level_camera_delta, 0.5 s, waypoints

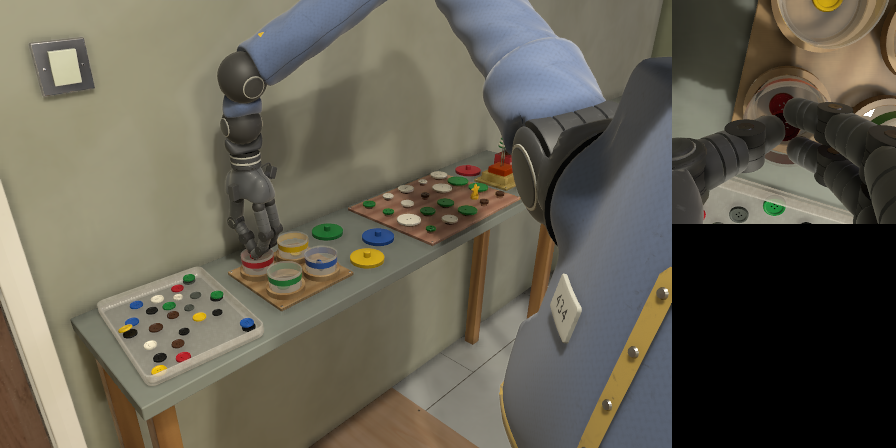R -188 540 1013, 0 100 0, 82 0 -58, 0, tips 0 -11 176, 15 9 177, -15 13 178. Base. Camera 612, -1 44 90, 100 3 0

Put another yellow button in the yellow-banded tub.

R500499500500500500517t500491501i500509501m500505500 B500500500
